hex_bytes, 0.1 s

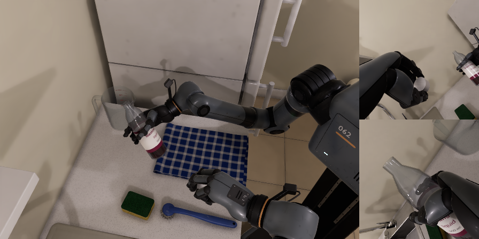R -136 826 607, -49 7 -87, -68 59 43, 32, tips 16 24 125, 27 83 126, 6 61 124, -15 74 120. L 53 680 345, -55 77 31, 66 63 -40, 22, tips 16 -27 123, 25 -68 125, 6 -63 125, -14 -42 56. Camera 1021, 0 78 63, 100 0 0

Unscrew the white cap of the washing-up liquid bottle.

84685C7B07C982C8DDD08800800800800800800800800800800800800800800800800800800ED6800800800800800800800800800800800800
